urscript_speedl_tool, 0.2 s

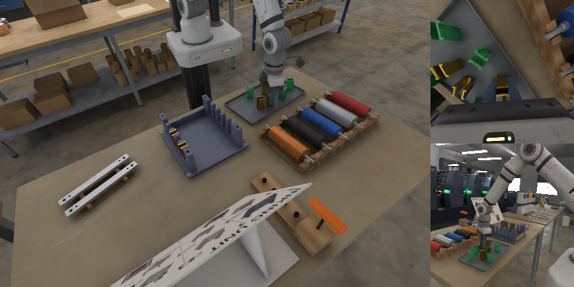R 165 519 697, -1 100 0, 8 1 -100, 22. Base. Camera 552, -7 73 68, 100 9 0

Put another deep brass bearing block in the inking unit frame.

speedl(in_tool([0.000, -0.001, -0.121, 0.00, 0.00, 0.00]), a=5)
rq_move(254)
set_base([0.000, 0.000, 0.00])
